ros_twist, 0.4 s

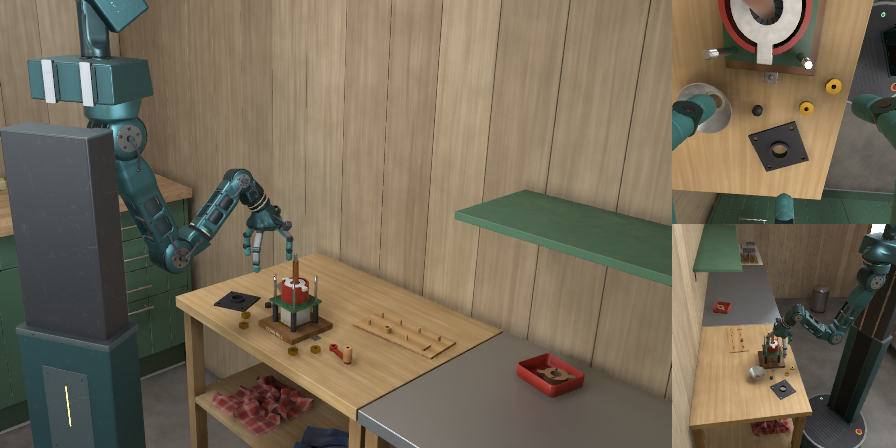R 429 -204 1036, 1 1 -100, -59 81 0, 122, tips 0 -69 152, 60 34 152, -60 35 152. Base. Camera -1236 -938 1766, 90 28 -33, 31 -95 2

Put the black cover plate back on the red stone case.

twist: {linear: {x: 0.016, y: 0.030, z: -0.034}, angular: {x: 0.00, y: 0.00, z: -0.02}}
gripper: {position: 0.096}
thumb: {thumb_x: 0.000, thumb_y: 0.031, thumb_z: 0.000}
index: {index_x: -0.030, index_y: -0.016, index_z: 0.001}
middle: {middle_x: 0.031, middle_y: -0.016, middle_z: 0.000}
cmd_vel: {linear: {x: 0.000, y: 0.000}, angular: {z: 0.000}}
